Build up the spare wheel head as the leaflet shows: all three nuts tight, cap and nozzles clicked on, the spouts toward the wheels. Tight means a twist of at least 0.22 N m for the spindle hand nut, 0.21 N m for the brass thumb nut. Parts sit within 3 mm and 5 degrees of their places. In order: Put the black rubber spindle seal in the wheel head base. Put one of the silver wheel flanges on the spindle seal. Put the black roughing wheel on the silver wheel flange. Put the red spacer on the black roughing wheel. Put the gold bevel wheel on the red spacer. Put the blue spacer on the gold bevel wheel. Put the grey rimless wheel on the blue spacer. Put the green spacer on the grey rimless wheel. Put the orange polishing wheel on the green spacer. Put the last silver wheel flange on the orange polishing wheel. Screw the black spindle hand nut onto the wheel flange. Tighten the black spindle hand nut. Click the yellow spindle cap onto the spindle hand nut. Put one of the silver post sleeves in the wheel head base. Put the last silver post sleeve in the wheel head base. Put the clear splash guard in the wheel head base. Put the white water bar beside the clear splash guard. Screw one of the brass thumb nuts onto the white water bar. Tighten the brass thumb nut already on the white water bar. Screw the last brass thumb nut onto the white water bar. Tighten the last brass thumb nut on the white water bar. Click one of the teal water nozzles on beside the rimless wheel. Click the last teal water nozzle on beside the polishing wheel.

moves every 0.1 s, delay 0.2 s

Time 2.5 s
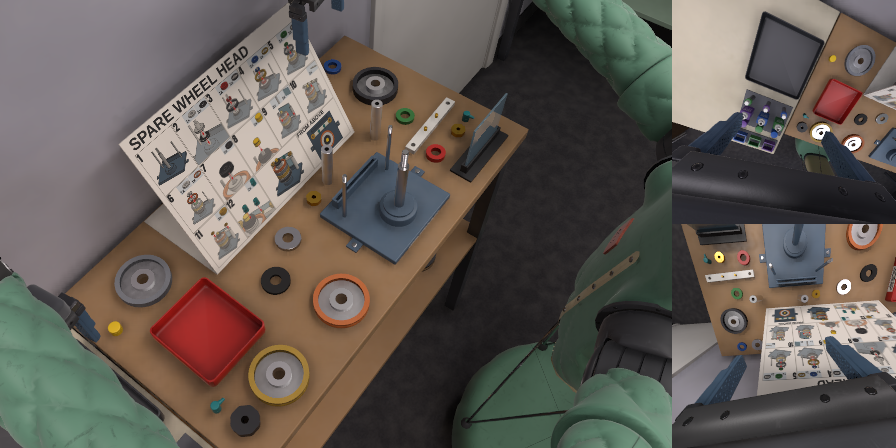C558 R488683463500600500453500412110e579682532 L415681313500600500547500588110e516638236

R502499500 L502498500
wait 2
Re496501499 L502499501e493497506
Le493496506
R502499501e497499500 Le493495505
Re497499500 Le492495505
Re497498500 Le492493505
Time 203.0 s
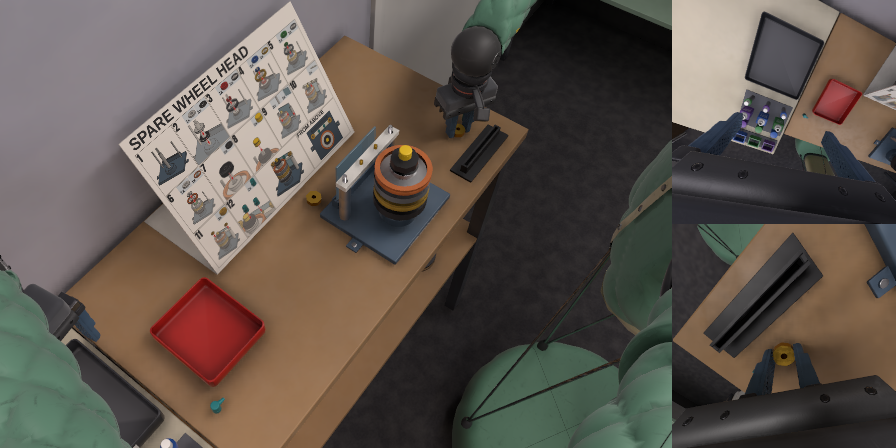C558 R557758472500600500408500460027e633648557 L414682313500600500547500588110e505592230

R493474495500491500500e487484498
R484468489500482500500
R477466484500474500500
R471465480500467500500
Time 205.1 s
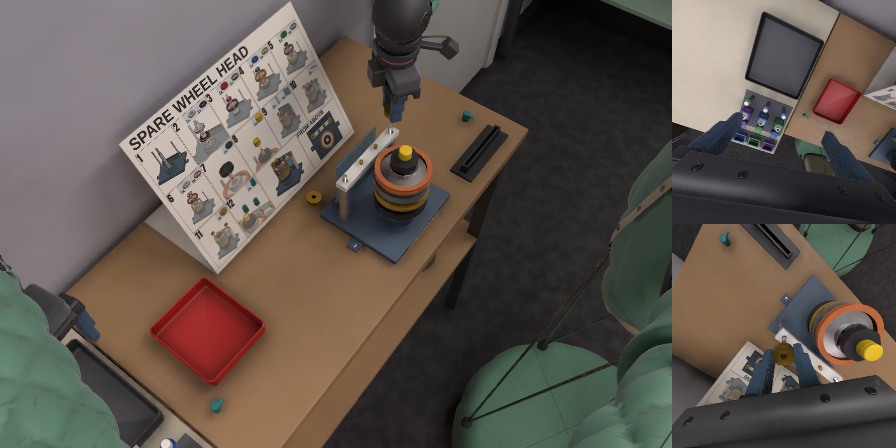C558 R519716446500600500529500404027e592618541 L414682313500600500547500588110e506592230

R502513500500500501500
R502514501
R502511501
R502510500
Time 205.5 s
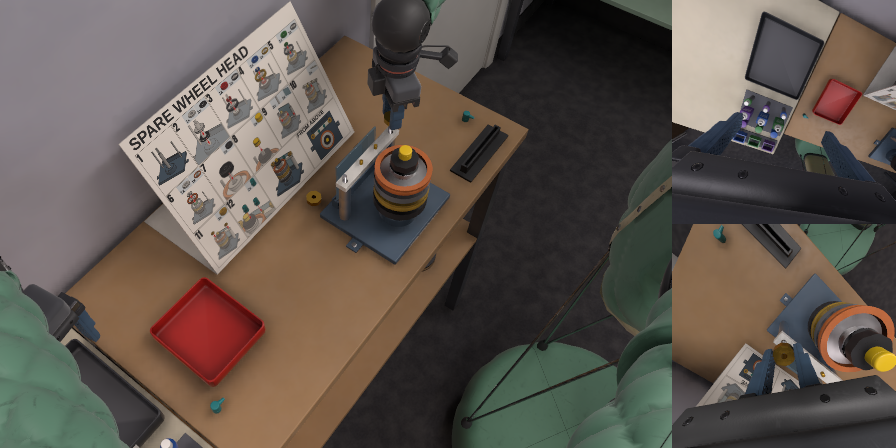C558 R519721446500600500529500404027e591621541 L414682313500600500547500588110e506592230

R502509500
R503507501
R503503501
R503501500
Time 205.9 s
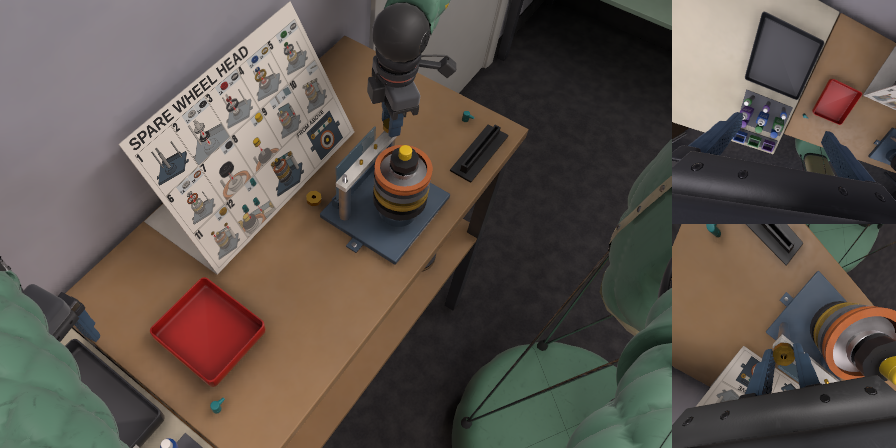C558 R519725446499600500529501404027e590624541 L414682313500600500547500588110e506592230

hold
hold
hold
R503500500500523499500e494503497
R502499499499545499500
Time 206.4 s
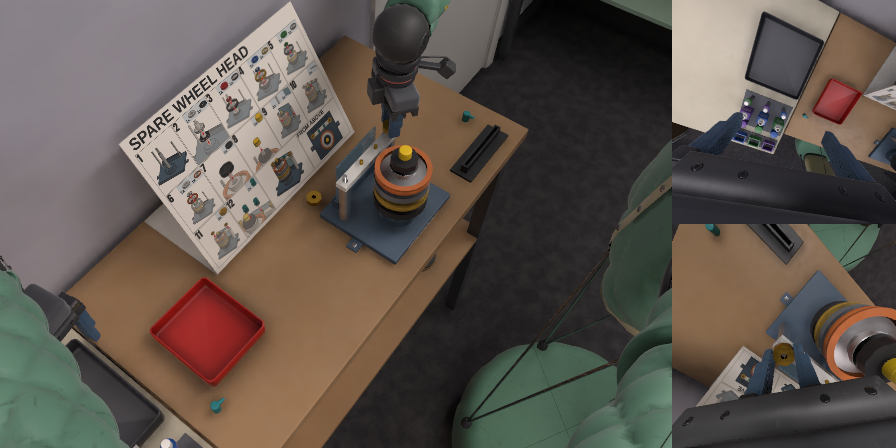C558 R519726446499600500529500404027e590625541 L415682313500600500547500588110e506592230

R502499499499553500500e496506499
R502499499500553500500
R502499499499554500500e495506497
R502499499499554500500
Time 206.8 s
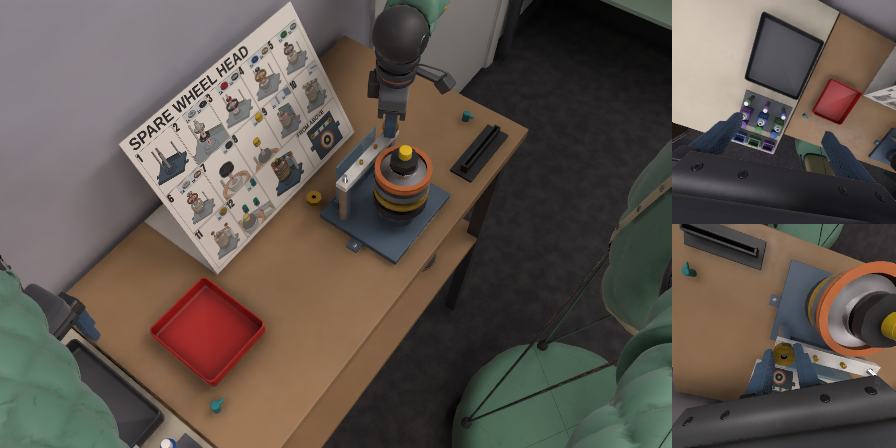C558 R519726446499600501478500402027e590626541 L414682313500600500547500588110e506592230

R501499499499553500500
R501499499499554500500e496507499
R501499499499554500500
R501499499499554500500
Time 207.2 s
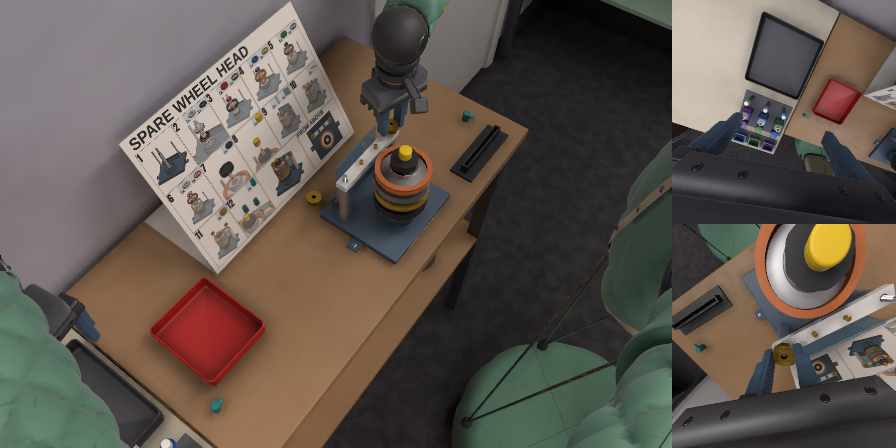C558 R519726446500600501414500449027e590628542 L414682313500600500547500588110e506592229

R501499499500554500500e497507500
R501499499500556501500
R501499499500556501500e497506499
R501499499500555501500
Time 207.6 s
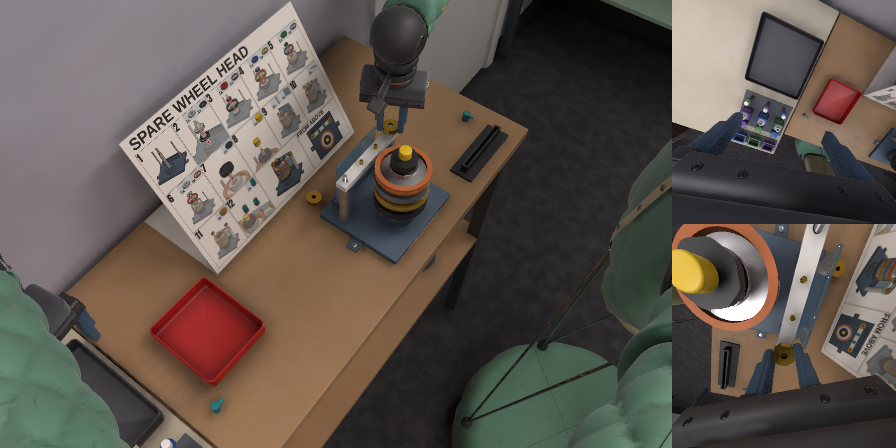C558 R519726446501600501404500527027e590629542 L414682313500600500547500588110e506592230

R501499499500556501500e498506500
R501499500500557501500
R501499500500557501500e498507500
R501499500500555500500
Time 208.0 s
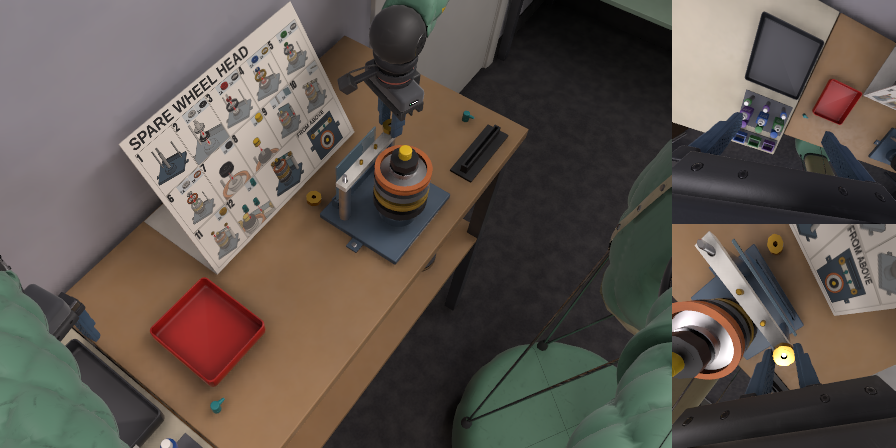C558 R519726446501600500455500589027e590631542 L414682313500600500547500588110e506592230

R501499500500554500500e497506499
R501499500500553501500
R501499500500553500500e498508499
R501499500500554500500
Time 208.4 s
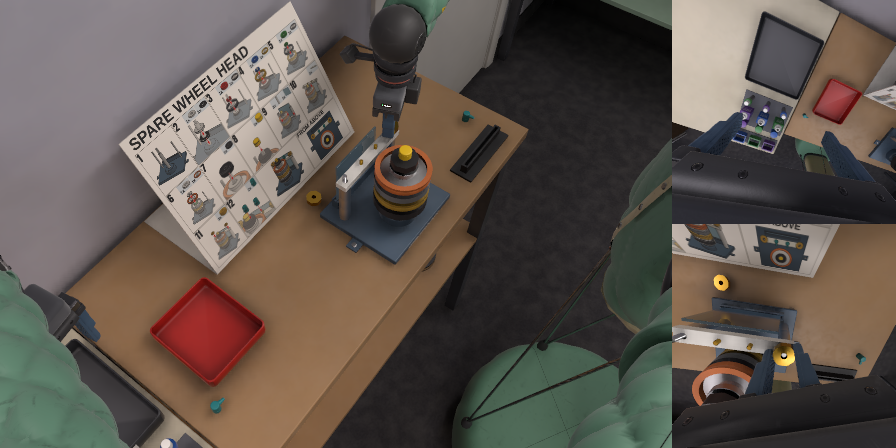C558 R519726446501600500536500593027e591633543 L415682313500600500547500588110e505591230

R501499500500554500500e498508499
R501499500500554500500
R502499500500551500500e497505499
R502499500500537500500
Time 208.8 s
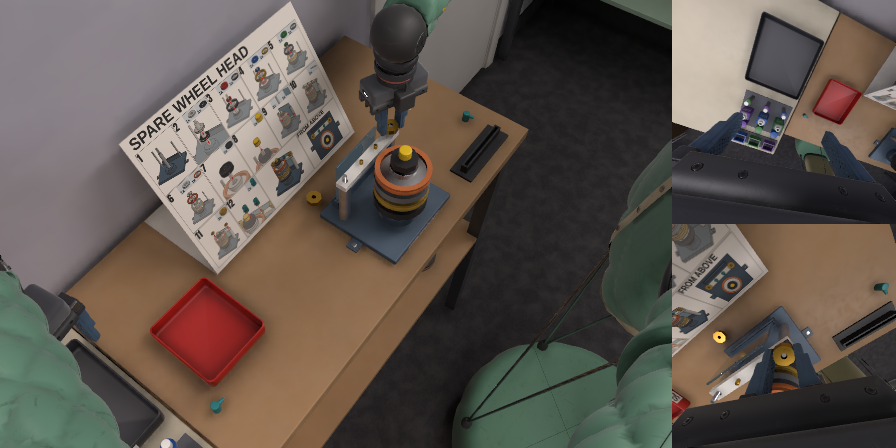C558 R519726446500600499592500540027e592636544 L414681313500600500547500588110e506593230

R502499500500522500515
R502499500500510500500
hold
hold
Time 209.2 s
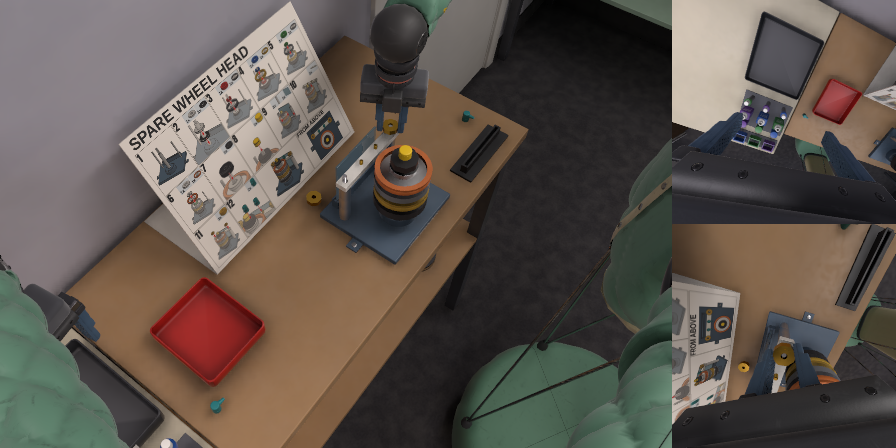C558 R519726446500600499599500484027e593637544 L414682313500600500547500588110e505591230

R501499501500495500500
R501499501500476500500
R501499500500456500500e494496497
R501498500500448500500
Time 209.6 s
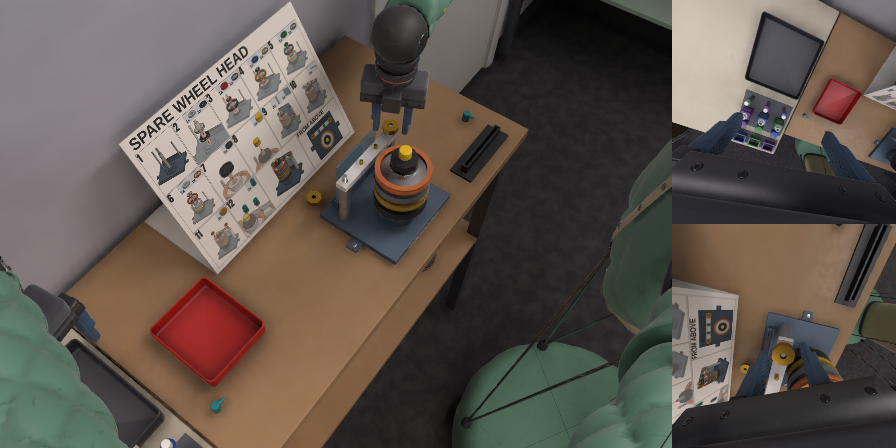C558 R519726446500600499599500484042e593637544 L414682313500600500547500588110e505591230

R501497500500446500500e494494497
R502498500500446500500
R502499500500446501500
R502499501500448500500e495498497
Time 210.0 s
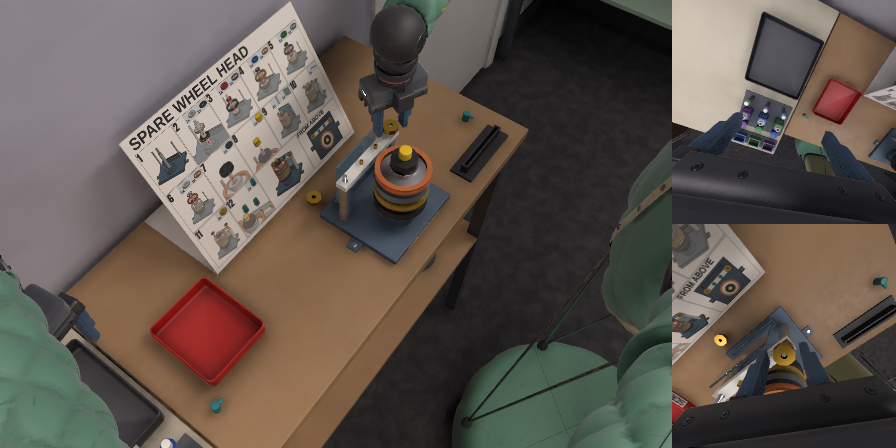C558 R519726446501600500585500553042e592635543 L414681313500600500547500588110e506592230

R501498501500446500500
R501498500500446500500e494495497
R501498500500446500500
R501498500500446500500
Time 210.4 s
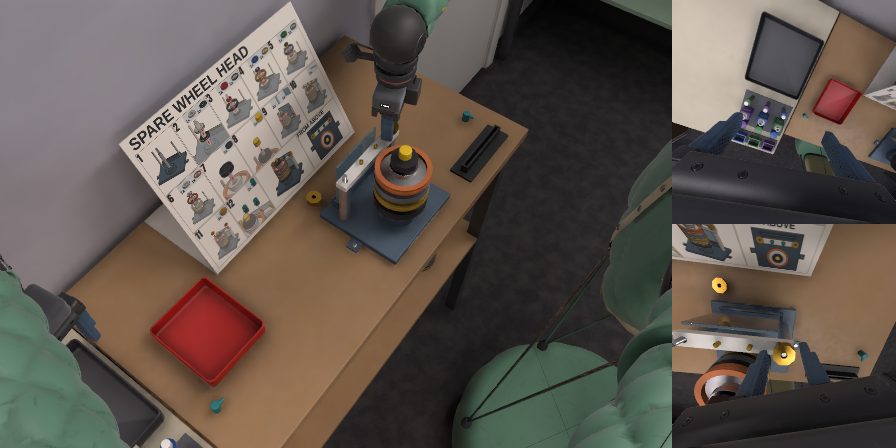C558 R519726446501600500520500598042e591633543 L414682313500600500547500588110e506592230

R502500500499448500500e496497498
R502499500499447500500
R501498500500447500500
R501498500500446500500e494499496
